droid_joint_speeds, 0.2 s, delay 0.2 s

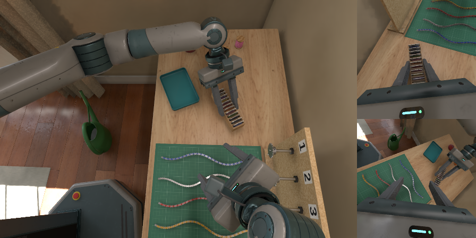R joints 84 3 -80 63 -76 74 -77, 661 179 185, -16 51 -84, 74 63 24, 89. L joints 58 42 -45 57 91 -81 -70, 754 376 47, 18 -55 -82, -95 -31 0, 43. Torso joints 699. Camera 596 107 710, -2 36 -93, 99 -12 -7

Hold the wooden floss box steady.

[-0.27, 0.06, 0.06, 0.04, -0.04, -0.47, 0.39, 0.37, 0.11, -0.13, -0.08, -0.24, 0.03, -0.38, -0.65, 0.74, 0.000]
